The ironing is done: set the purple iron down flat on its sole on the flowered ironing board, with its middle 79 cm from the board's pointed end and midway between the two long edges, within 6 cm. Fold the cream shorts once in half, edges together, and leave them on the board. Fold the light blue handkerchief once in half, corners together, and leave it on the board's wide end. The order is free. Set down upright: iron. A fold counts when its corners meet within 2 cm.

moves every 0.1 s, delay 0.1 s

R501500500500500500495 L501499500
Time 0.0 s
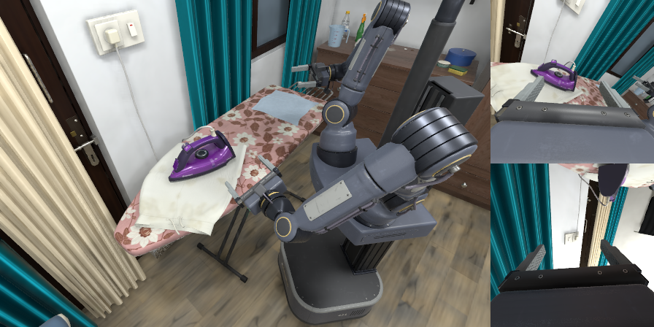C542 R554620527401507490511515402110e615553488 L499630392451507587578459547110e577565340

R500500501501499500500
R499502501502498499491
R497504503505496498500
R495506505508494498493
R493509507511492497500
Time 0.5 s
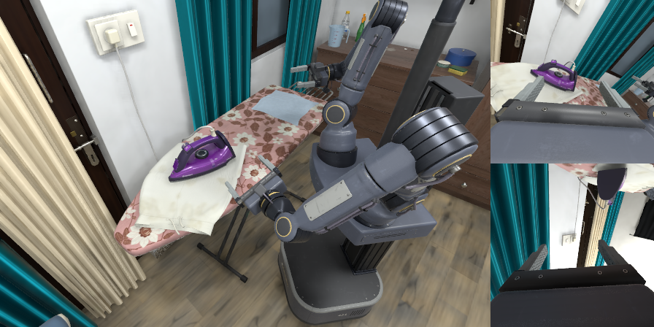C542 R553622528401510486516520403096e614553490 L499630392451507587578459547110e577565340

R491511508513491496496
R491512508514490496500
R491512508515489495495 L500500500
R491512509514490495500
R492512509514490496495
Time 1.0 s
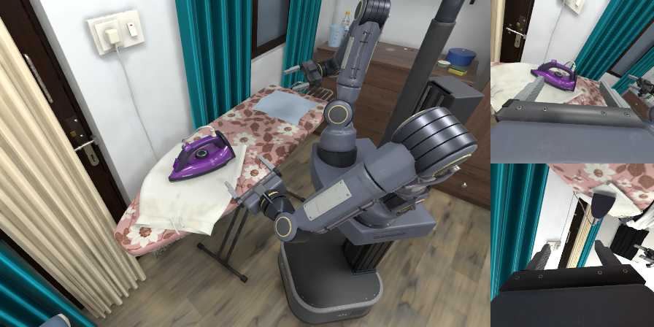C542 R548628532407522472535541416087e606553500 L499630392451507587578459547110e577565340

R492512509514489496500
R491512509515489495496
R491512510515490495500
R492512510514490496495
R492512509514490496500
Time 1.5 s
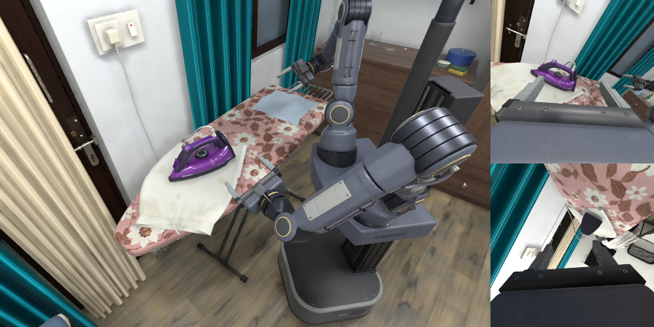C542 R543634536415537463552556435078e593554506 L499630392451507587578459547110e577565340

R492512510514490496496
R493512510514490496500
R493513510514490495495
R492512510515490495500
R492512511515489496496
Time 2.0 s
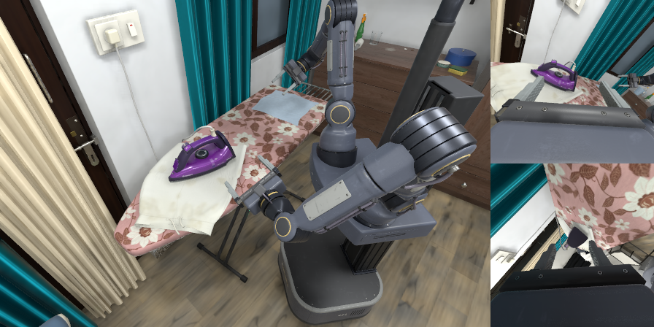C542 R538641542426553459567564462064e583555509 L499630392451507587578459547110e577565340

R492512511515489496500
R492512511514490496495
R492512511515490495500
R493512512515490495496
R493511512514490496500
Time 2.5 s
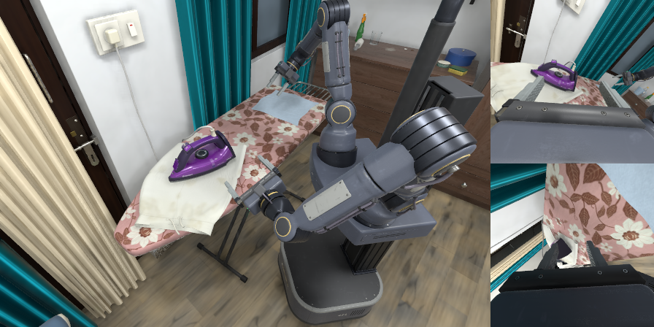C542 R533648548439570463577564494055e577557510 L499630392451507587578459547110e577565340

R493512512515489496495
R492512512515489495500
R492511512514490495496
R492511512514490496500
R492511512515489496495
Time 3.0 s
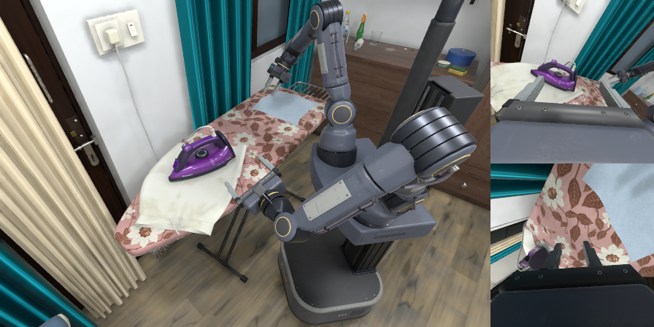C542 R528655555453584473580553529042e571558510 L499630392451507587578459547110e577565340

R493510512515490496500
R492511512515490495496
R492510512514490495500
R492511513515489496495
R492510514515489496500
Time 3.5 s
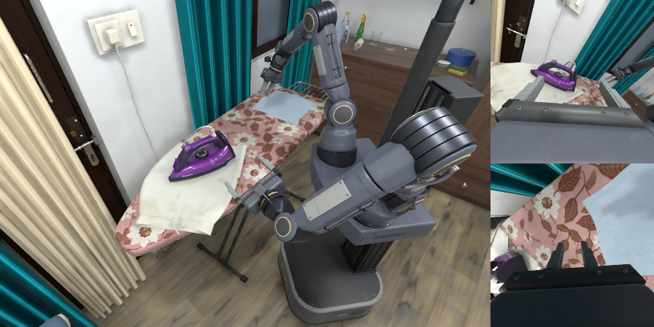C542 R523661561464593489575536556028e566559509 L499630392451507587578459547110e577565340

R492510513514490495496
R491510513515490495500e483505495
R491510513515489496500e484505495
R492509512514490496500
R494507511512492497500
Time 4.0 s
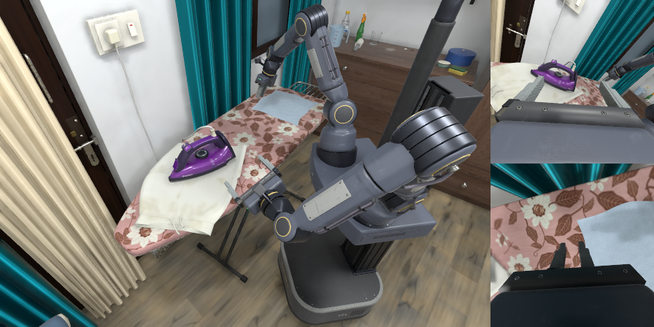C542 R518667569472596508563512577024e558562507 L499630392451507587578459547110e577565340

R496505508509494498500
R498503505506496498500
R499502502503498499500
R500500501501499500500
hold
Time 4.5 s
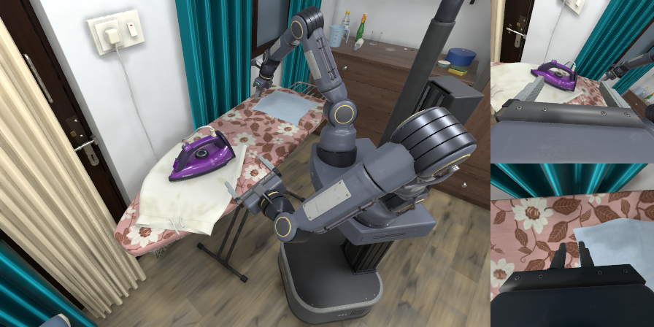C542 R516669572474595517557500582024e555563506 L499630392451507587578459547110e577565340

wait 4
R502498499
hold
hold
hold
R500504503
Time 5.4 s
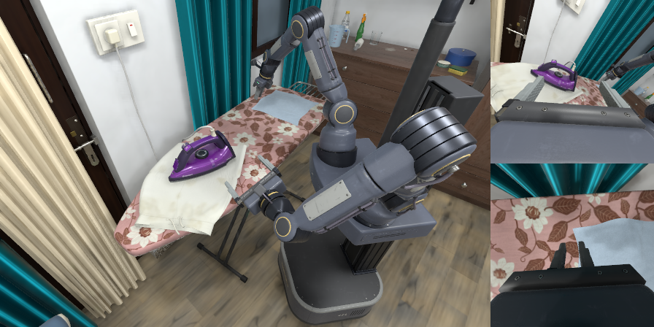C542 R517669572474595517557500582024e555563506 L499630392451507587578459547110e577565340

R498509507
R497517512
R496523515
R496527516
R496527514
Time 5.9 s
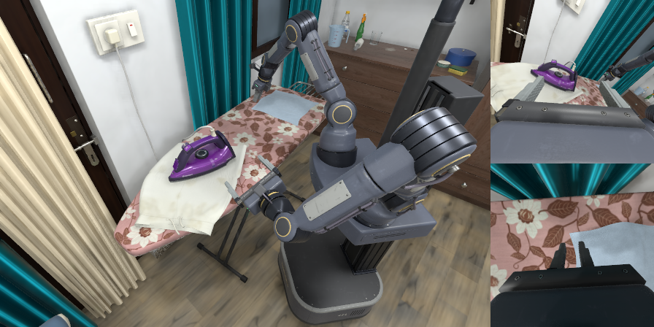C542 R515676576474595517557500582024e550568511 L499630392451507587578459547110e577565340

R497522510
R499516505
R500509501
R501504500
R501501500
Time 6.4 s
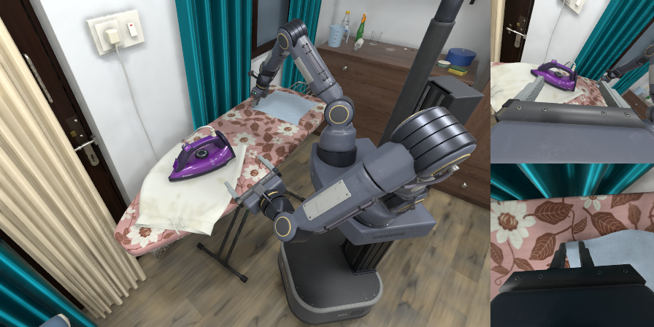C542 R513686581475595517557500582024e545576517 L499630392451507587578459547110e577565340

hold
hold
hold
R501500500
R501502500
R501505499
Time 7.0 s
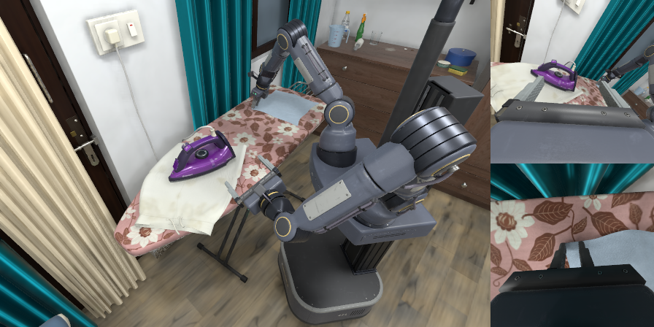C542 R513687581474595517557500582024e545576518 L499630392451507587578459547110e577565340

R501505499
R501505499
R501499500
hold
hold
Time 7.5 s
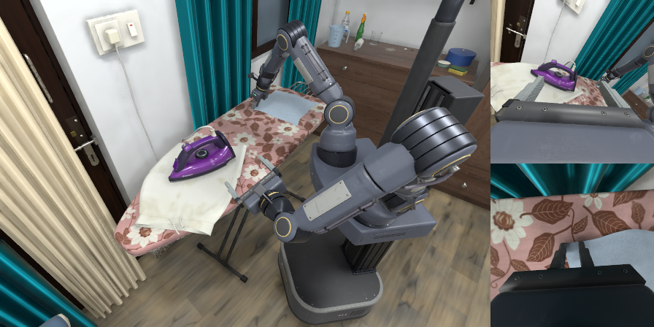C542 R513689581474595517557500582024e545577519 L499630392451507587578459547110e577565340

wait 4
R501500500
R502502501500500500493
R503503502
R503504503500500500490
R504504503500500500490
R503504503500500500490
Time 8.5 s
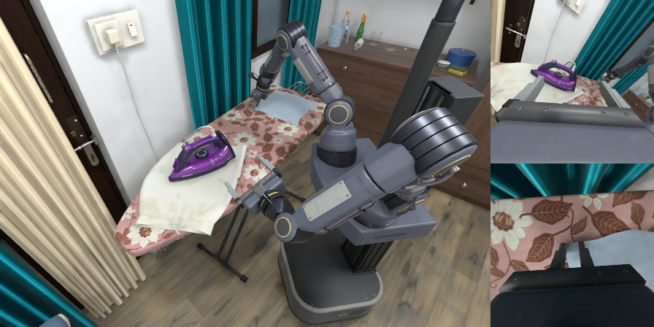C542 R514689582474595517557500582019e545577519 L499630392451507587578459547110e577565340

R503503502
R503503502500500499495
R503503503
R503503503
R504503504
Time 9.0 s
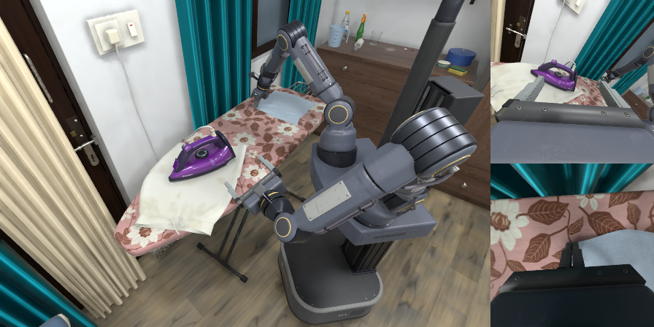C542 R514689583474595517557500582002e545577520 L499630392451507587578459547110e577565340

R504503504
hold
R503503502
hold
hold
R505499505500500500500
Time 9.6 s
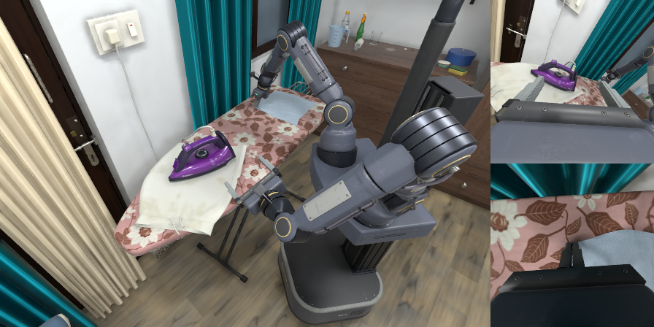C542 R515689584474595517557500583002e545578520 L499630392451507587578459547110e577565340

R508495509499500501500
R511487516498500502500
R514481522497500502500
R519477529496500503500
R523477534495500503500
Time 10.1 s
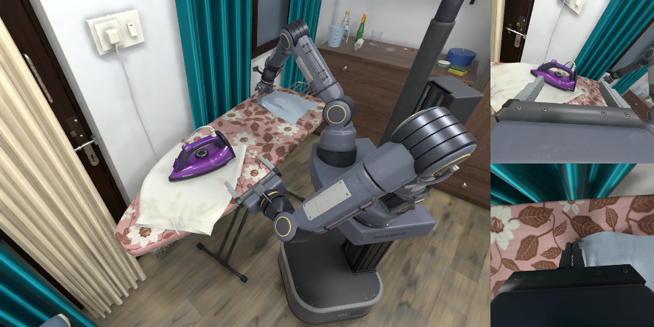C542 R520683592472595514556505582002e548578524 L499630392451507587578459547110e577565340

R526483538495500504500
R526492539495500504500
R525502539494500504500
R525509537494500504500
R522513533495500504500
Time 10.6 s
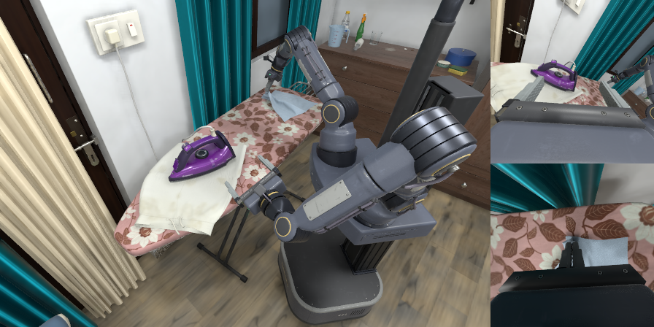C542 R533679612466594503556517581002e555587538 L499630392451507587578459547110e577565340

R520514530497500504500
R517513524497500503500
R513510519498501502500
R508506512499501502500
R506504507499500501500
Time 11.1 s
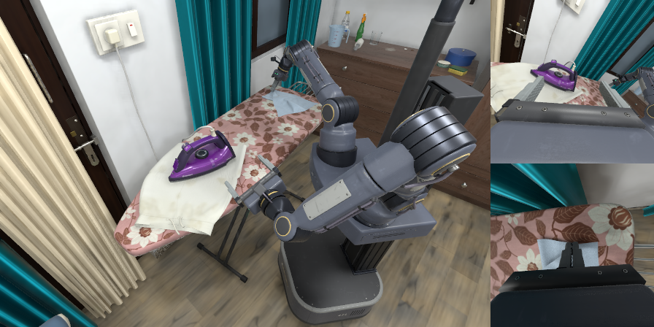C542 R541686626461592498555525580002e563604552 L499630392451507587578459547110e577565340

R504502503
hold
hold
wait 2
R501499499500500501522
hold
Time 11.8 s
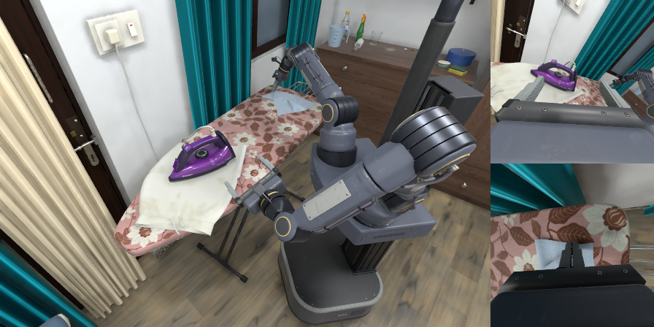C542 R543687627461592497555526580002e565608554 L499630392451507587578459547110e577565340

hold
hold
hold
hold
hold
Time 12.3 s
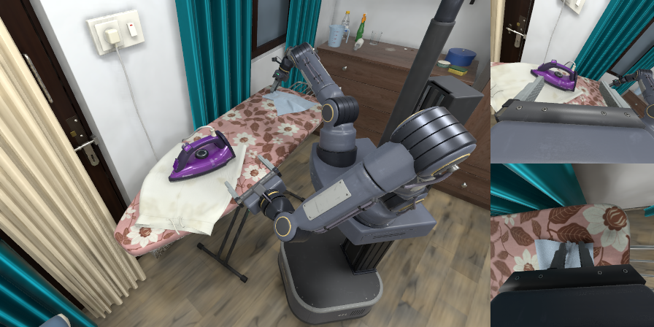C542 R543687627460592497555526579024e565608554 L499630392451507587578459547110e577565340

hold
R501497500
R502495501
R503491501
R503486500
R502480494
R501476486e491476486
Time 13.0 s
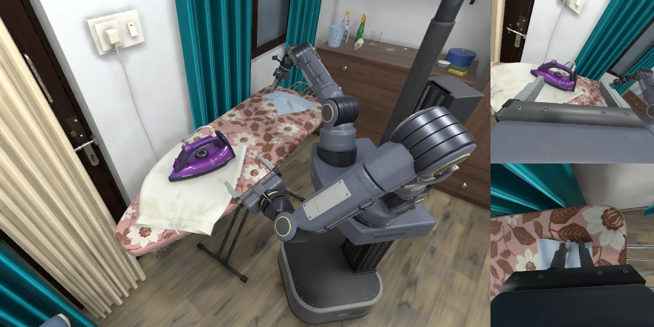C542 R543684627460592497555526579024e566607554 L499630392451507587578459547110e577565340

R500475476501502499500e487464478
R500478467501505498500
R500484460501508497500
R502490458502511497500
R503495456502514496500
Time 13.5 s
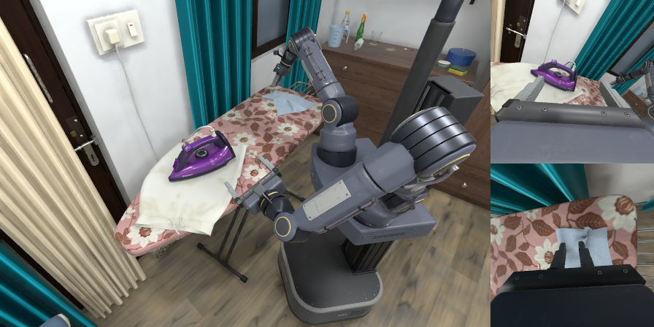C542 R543673616462592500559524577024e561587542 L499630392451507587578459547110e577565340

R505498456502516495500
R505500456503517495500
R505500457503517495500
R505500457502516495500
R505500457502516495500e509477466
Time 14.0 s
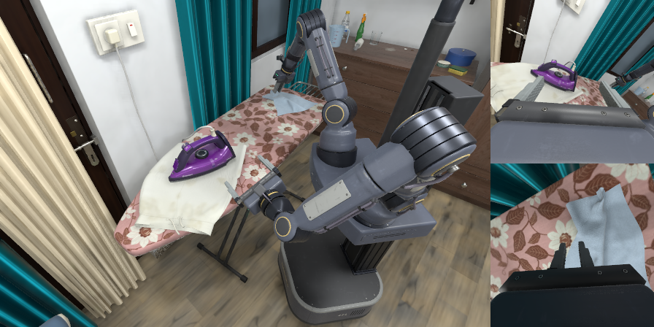C542 R544672591472595516582514556024e563567521 L499630392451507587578459547110e577565340

R505500457503516495500
R505499460503515495500e510484470
R504499462502515496500e508487472
R503500465502513496500e498492472
R502500470502511497500
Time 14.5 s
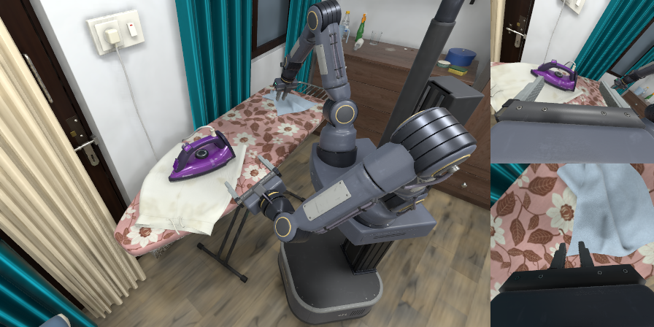C542 R547672570487595527595504531024e569557505 L499630392451507587578459547110e577565340

R502499479501508498500
R502499488500505498500
R501499494
R501500498500501500500
hold
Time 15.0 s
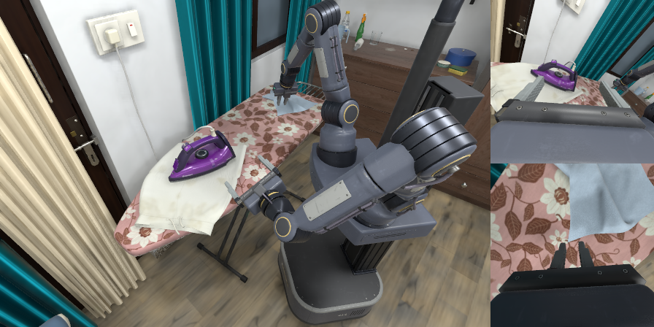C542 R547672560494595530598500519024e564556494 L499630392451507587578459547110e577565340

hold
R500503502500498500500
R500508505500496500500
R501515508500493500500
R501521511500491500500
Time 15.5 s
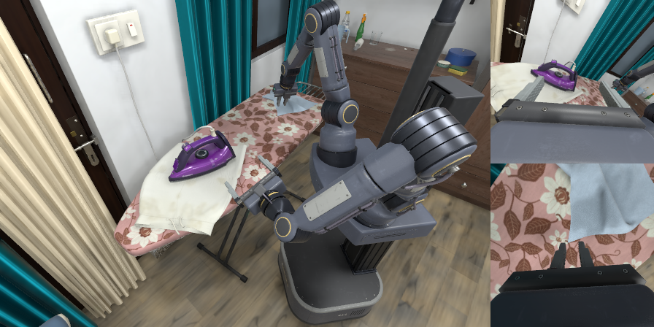C542 R547674561494595530598500521024e564556497 L499630392451507587578459547110e577565340

R501524511500491500500
R501524510500492501500
R501520507500494501500
R501515504
R501509500500498500500
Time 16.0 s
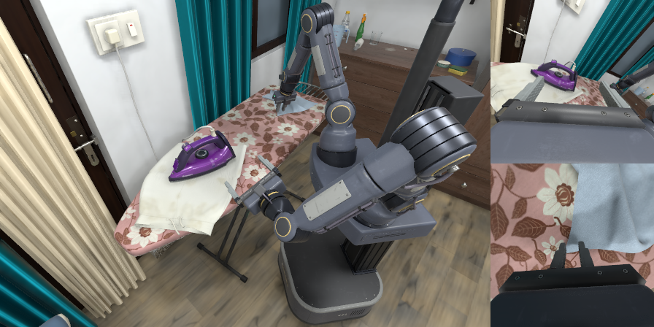C542 R547685566489595529594500534024e565562513 L499630392451507587578459547110e577565340

R501504499
R501502499
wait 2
R501499500
hold
R501500500
R502501500
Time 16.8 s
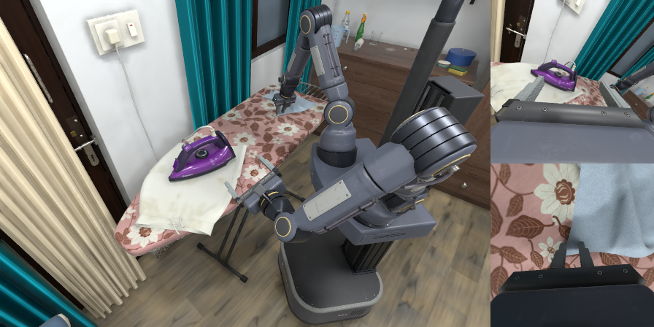C542 R547689566489595529593500537024e564563516 L499630392451507587578459547110e577565340

R503502501500500500493
R504502501
R505502501500500500490
R505502501500500500490
R503502501500500500493
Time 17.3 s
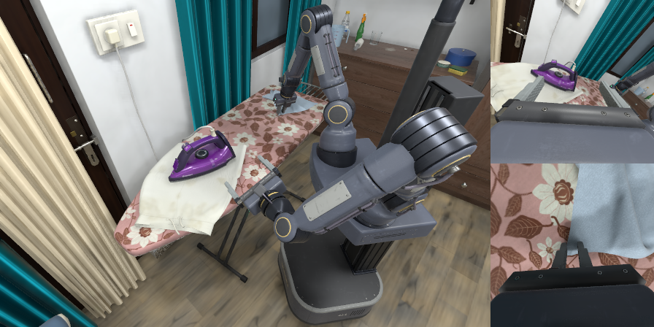C542 R548689567489595529593500537014e565563516 L499630392451507587578459547110e577565340

R504502501
R505502501500500500493
R505502501500500500495
R504502501
R505502501
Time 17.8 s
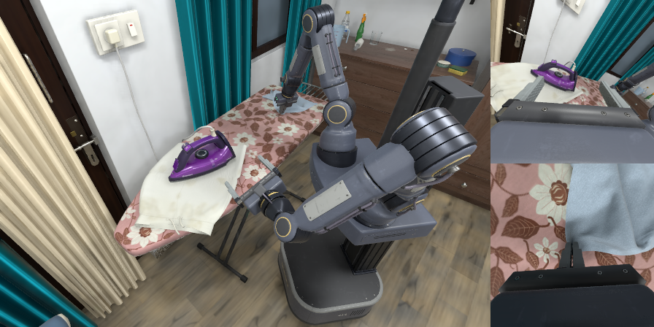C542 R550689567488595529593500537002e567563517 L499630392451507587578459547110e577565340

R505502501
hold
hold
hold
R505498501
R509492503499498500500
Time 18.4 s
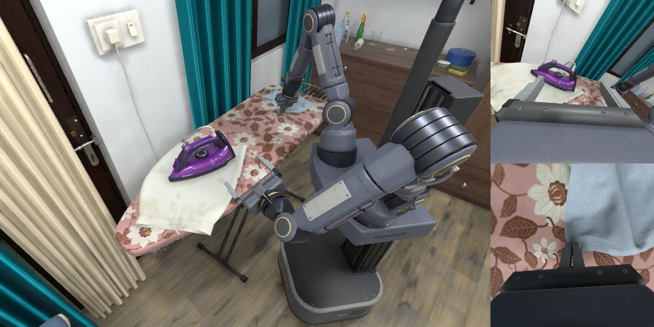C542 R550689568488595529593501537002e567563518 L499630392451507587578459547110e577565340

R513481506499496500500
R517472508499494501500
R522466510499492502500
R529463513499491502500
R533465515498489502500
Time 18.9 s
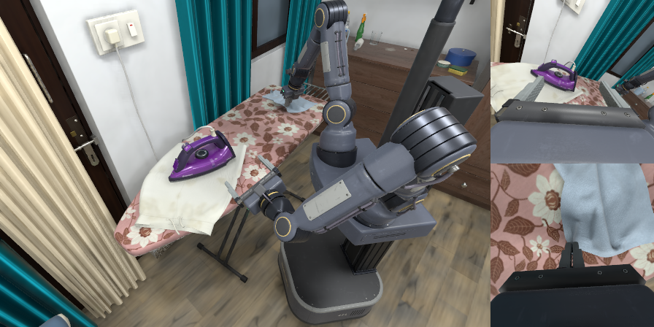C542 R558678571484595526590502545002e579558513 L499630392451507587578459547110e577565340

R535470516498488502500
R536481517498488502500
R537493518498488502500
R537507518498487502500
R536517517499487502500
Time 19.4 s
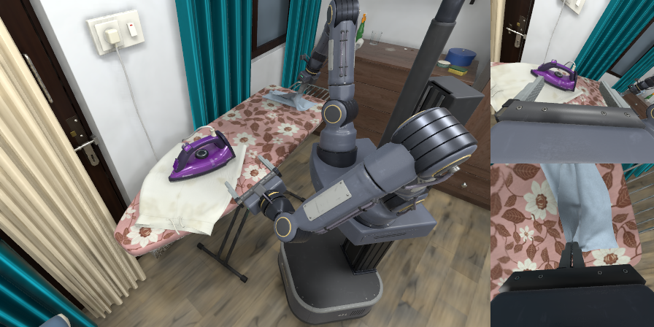C542 R576665580476595519578508562002e584556512 L499630392451507587578459547110e577565340

R534524516499488502500
R531528514499489502500
R527528512499491502500
R523525510499492502500
R519520508500494501500
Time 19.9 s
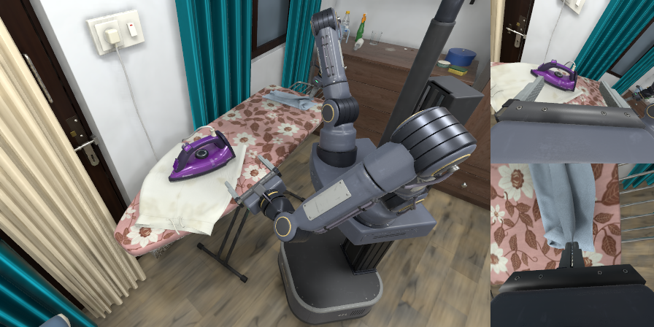C542 R593678588469595510563512576002e577571534 L499630392451507587578459547110e577565340

R515517506500495501500
R511512504500496500500
R507507502500498500500
R503503500
hold
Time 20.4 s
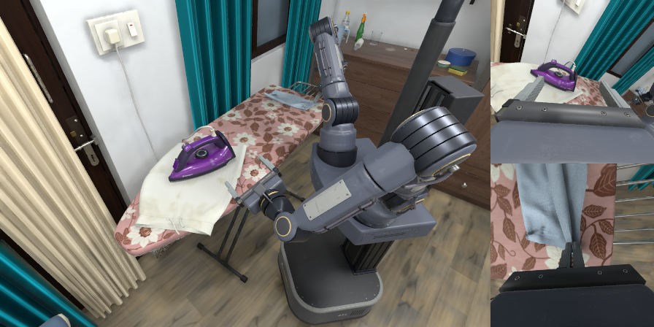C542 R600686591467594507556514581002e579580543 L499630392451507587578459547110e577565340

hold
R501499499500500500524
hold
hold
hold
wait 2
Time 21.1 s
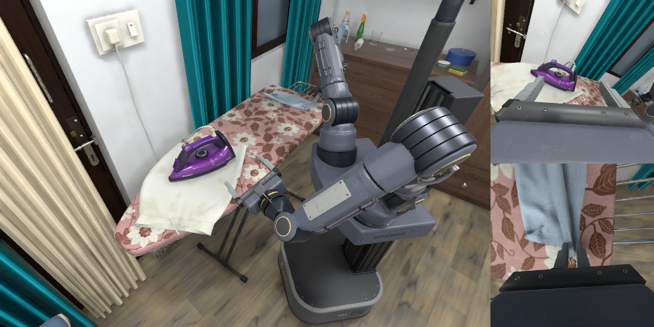C542 R600686591467594507556514581022e580580543 L499630392451507587578459547110e577565340

hold
hold
R500500499502500499500
R500502499504500497500
R499502498506500496500
R501502500506500496500
